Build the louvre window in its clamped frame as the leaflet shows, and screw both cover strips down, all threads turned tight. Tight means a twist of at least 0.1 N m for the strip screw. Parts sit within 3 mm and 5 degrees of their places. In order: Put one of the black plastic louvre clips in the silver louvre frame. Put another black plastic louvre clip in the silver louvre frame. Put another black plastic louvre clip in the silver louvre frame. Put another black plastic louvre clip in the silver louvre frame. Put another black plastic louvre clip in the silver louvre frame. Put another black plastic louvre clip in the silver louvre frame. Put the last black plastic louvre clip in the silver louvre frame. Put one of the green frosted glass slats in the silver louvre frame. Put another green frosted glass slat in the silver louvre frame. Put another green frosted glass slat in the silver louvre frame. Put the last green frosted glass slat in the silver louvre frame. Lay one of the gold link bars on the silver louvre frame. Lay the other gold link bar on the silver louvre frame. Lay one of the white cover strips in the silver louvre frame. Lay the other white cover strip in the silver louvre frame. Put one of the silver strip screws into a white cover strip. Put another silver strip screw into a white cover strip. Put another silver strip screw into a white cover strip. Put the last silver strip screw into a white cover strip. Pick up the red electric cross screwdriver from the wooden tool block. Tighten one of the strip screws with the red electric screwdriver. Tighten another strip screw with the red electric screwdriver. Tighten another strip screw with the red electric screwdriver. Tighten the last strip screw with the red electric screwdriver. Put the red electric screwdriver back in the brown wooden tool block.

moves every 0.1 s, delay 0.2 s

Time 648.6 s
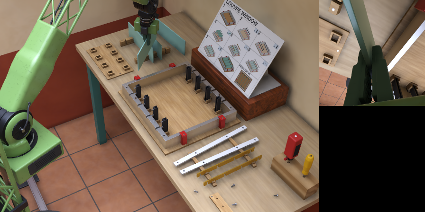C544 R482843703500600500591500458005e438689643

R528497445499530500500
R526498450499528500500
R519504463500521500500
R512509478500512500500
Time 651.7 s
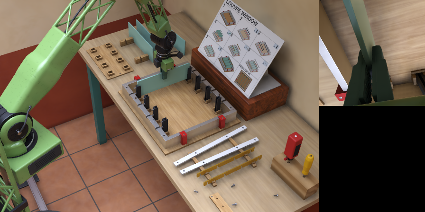C544 R499867669501600500547499412005e460701635

hold
R500499500
hold
R500500500500500500516
hold
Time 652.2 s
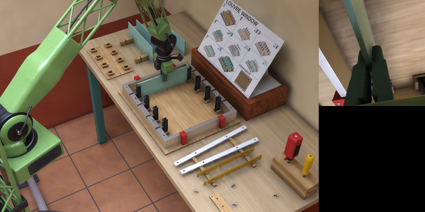C544 R499868669500600500547499412005e460701635

hold
hold
R500493500
R500479500
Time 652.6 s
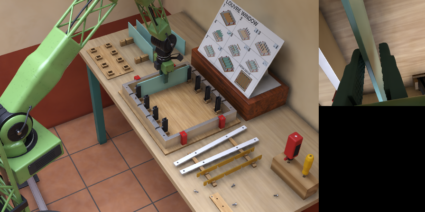C544 R499868669500600500547500412022e460701635

R499465505500498500518
R497457516500492500500
R493464532499485500500
R489482549499476500500
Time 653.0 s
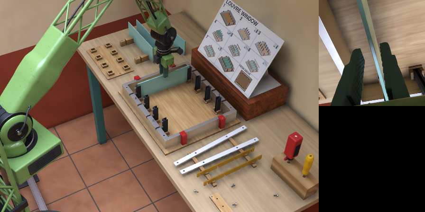C544 R498855672501600500552500415035e454692632

R487497561500470501500
R487501565500469501500
R486500565500468500500
R486501565501468500500
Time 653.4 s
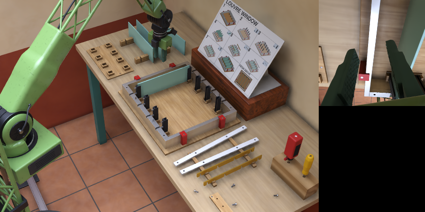C544 R493850697500600499582499443040e446696643

R486501564501469500500
R487500564501469500500
R486501565501469500500
R487501565501469500500
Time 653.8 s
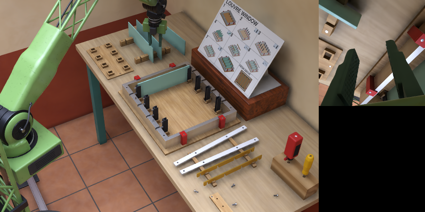C544 R487850725500600499599500488040e439706658

R487501563501469500500
R487503561501470500500
R489509551500475500500
R493518531500485500500
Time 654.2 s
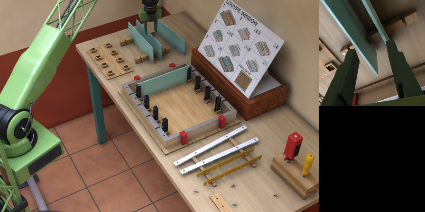C544 R482850753500600500594500535040e434721672

R498519513501494500500
R500510503
R500502500
hold
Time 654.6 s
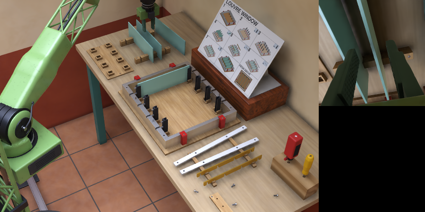C544 R480856762500600499588500548040e433730678

hold
hold
R500509501500500500482
R500519502
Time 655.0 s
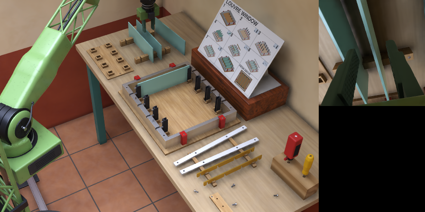C544 R480856762500600500588500548040e433730677

R500524501
R500522500
R500520500
R500519500500500500478
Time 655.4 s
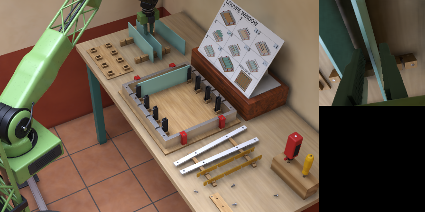C544 R480865762500600500588500548022e434736680

R500510500
hold
hold
R499498500
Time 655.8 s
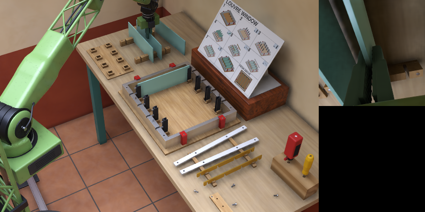C544 R480870762500600500588500548005e434739681

R500489500
R500480500
R500483500
R500493500
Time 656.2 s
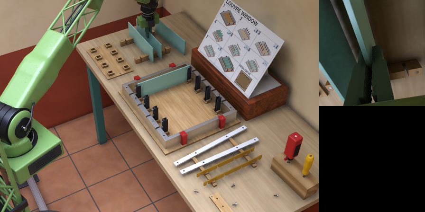C544 R480866762500600500588500548005e434736680

hold
hold
R500483500
R500467500
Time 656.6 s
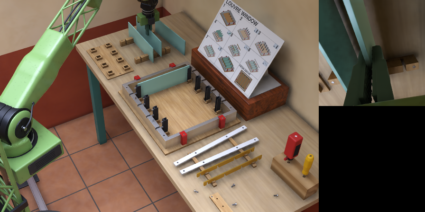C544 R480865762500600500588500548005e434735680

R501450495501501500500
R504447488500504500500
R510459468500511500500
R516478450500517500500
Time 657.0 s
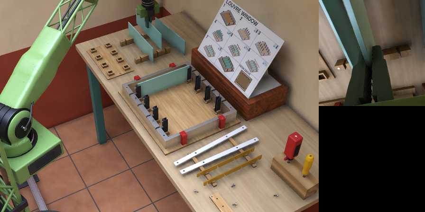C544 R481847760500600500589500545005e432723674

R520491439500521500500
R519496437499522501500
R519498437499522501500
R520499437499522500500
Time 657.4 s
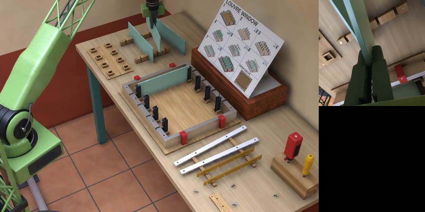C544 R488841735500600501599500517005e437706660

R520499436499521500500
R520499437500521500500
R520498437500522500500
R519499437499522500500
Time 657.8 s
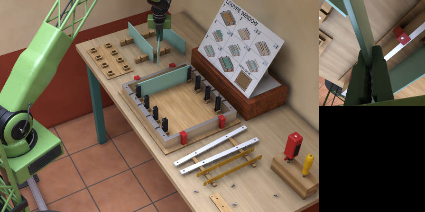C544 R497841707500600501599500484005e444696645

R519499437499521500500
R520499437499521500500
R520498437500522500500
R520499437500522500500
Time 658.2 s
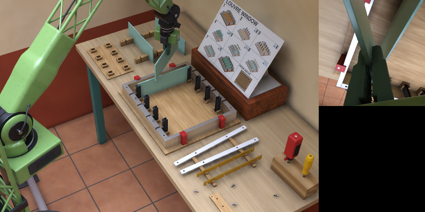C544 R505841679500600500588500452005e451688629

R520499437499522501500
R519499437499521501500
R519499438500521500500
R518499443500520499500
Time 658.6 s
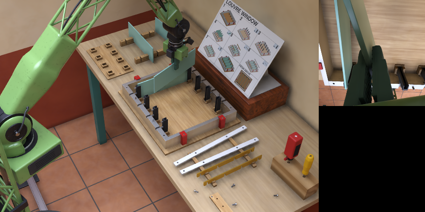C544 R514841651500600500567500426005e459683613

R513506459499514500500
R507513477499508500500
R503510491
hold
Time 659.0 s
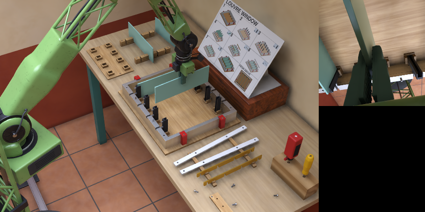C544 R519844633500600500548500412005e466683602

R500498500
hold
hold
hold
